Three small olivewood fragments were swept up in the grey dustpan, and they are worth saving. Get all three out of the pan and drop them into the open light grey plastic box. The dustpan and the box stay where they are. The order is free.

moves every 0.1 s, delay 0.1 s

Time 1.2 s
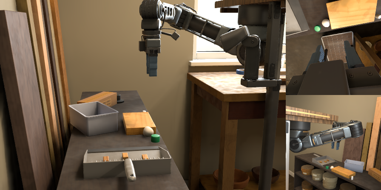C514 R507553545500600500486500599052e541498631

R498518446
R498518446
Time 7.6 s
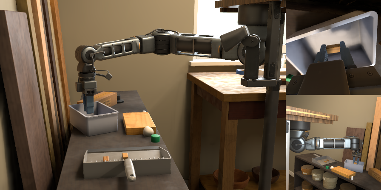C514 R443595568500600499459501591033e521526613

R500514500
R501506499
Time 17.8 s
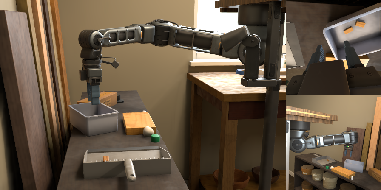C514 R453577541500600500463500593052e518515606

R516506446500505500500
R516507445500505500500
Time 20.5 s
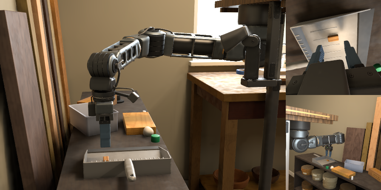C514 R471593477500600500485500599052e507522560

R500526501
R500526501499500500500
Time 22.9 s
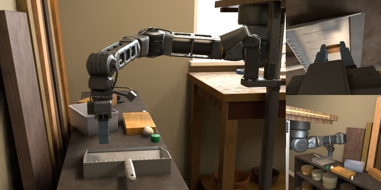C514 R469591486500600500484500599033e507523566

R490481553500495500500
R489487555500495500500
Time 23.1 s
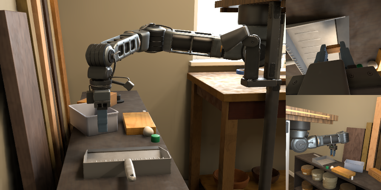C514 R467586497500600500481500598033e508519574

R489490555500495500500
R489491555500494500500
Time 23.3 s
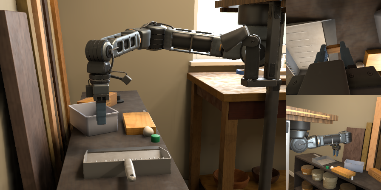C514 R464584508500600500477500597033e510518584

R489491555500494500500
R489491556500495500500
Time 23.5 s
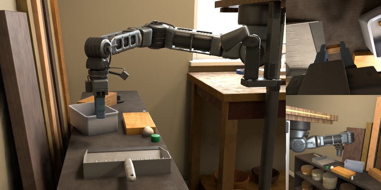C514 R462582519500600499473501596033e512517592

R489492556500495500500
R488494556500495500500
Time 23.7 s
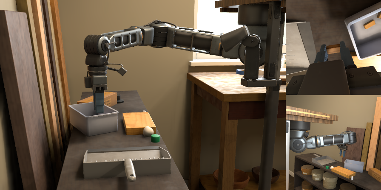C514 R459581531500600499470501595033e515516600

R488496555500495500500
R489503553501495500500
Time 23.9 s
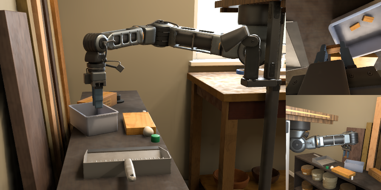C514 R456580543500600499466501594033e519516607

R490513552501495500500
R492526543500495500500
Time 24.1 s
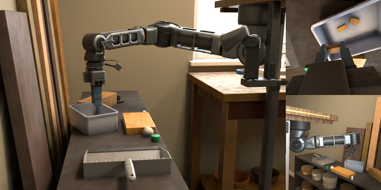C514 R454581554500600500462500593033e521517613

R493536534500496500500
R496539521
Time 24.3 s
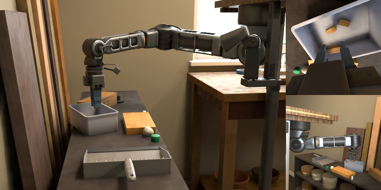C514 R452588563500600499459501591033e524520617

R499535511500500501519
R501525504500500501500
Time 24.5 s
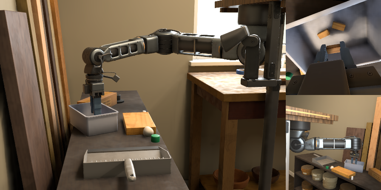C514 R451596567500600499458501591033e524525619

R501515501
R501505500
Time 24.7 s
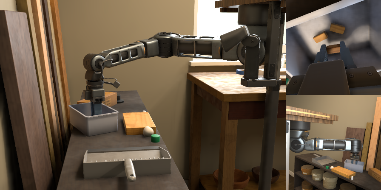C514 R451602568500600499458501591037e525529619

hold
hold
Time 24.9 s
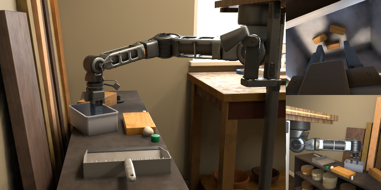C514 R451603568500600499458500591052e524530619

hold
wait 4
R501498498
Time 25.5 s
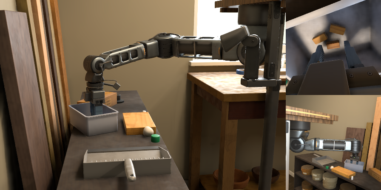C514 R451603568500600499458500591052e525529619

hold
hold
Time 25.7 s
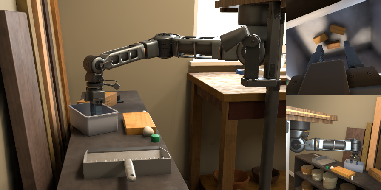C514 R451603567500600499458500591052e524529619

hold
R501492500
R501483500
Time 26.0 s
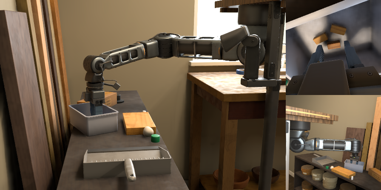C514 R451603567500600499458500591052e524529619

R501468501
R503456501
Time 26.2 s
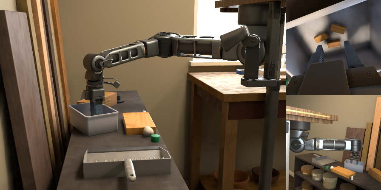C514 R451600567500600499458500591052e525528619

R505447502
R508445504
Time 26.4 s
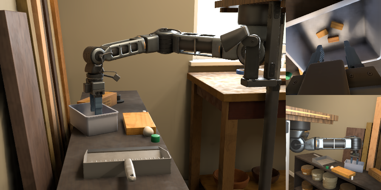C514 R451591568500600499458500591052e525523620

R512451505
R514461505
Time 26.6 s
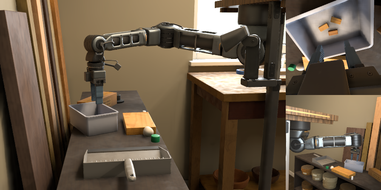C514 R453580568499600499458500591052e527517621

R512473505
R509484503
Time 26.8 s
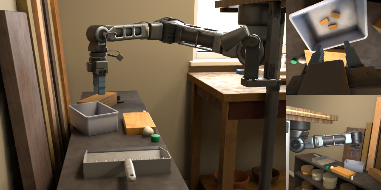C514 R455572570499600499458500591052e529512623

R505493502
R502496501
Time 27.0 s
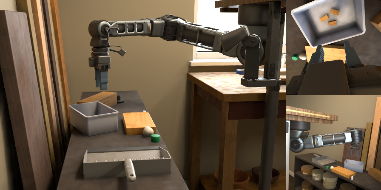C514 R457568570500600499458500591052e531510624

R501498500
hold
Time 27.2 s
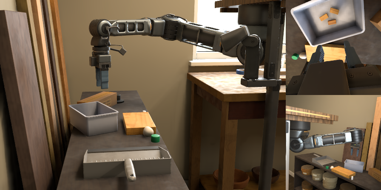C514 R458568571500600499458500591052e531510624

hold
hold
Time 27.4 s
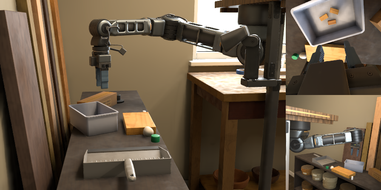C514 R458568571500600499458500591052e531510624

hold
hold
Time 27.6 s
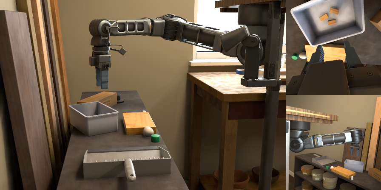C514 R458568571500600499458500591052e531510624

hold
hold
